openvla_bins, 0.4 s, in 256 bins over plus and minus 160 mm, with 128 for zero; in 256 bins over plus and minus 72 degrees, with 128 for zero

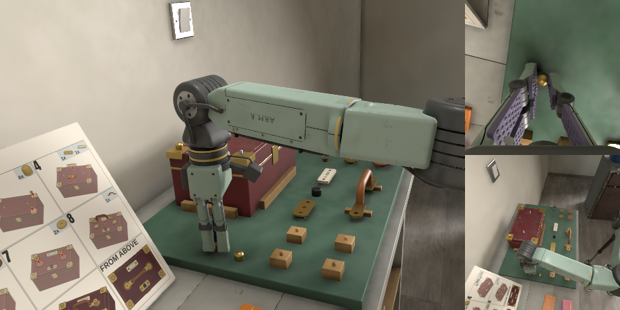R -26 145 735, 8 94 34, 21 -35 91, 14. Camera 1223, -8 -94 -34

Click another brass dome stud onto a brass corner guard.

131 85 128 128 128 128 0
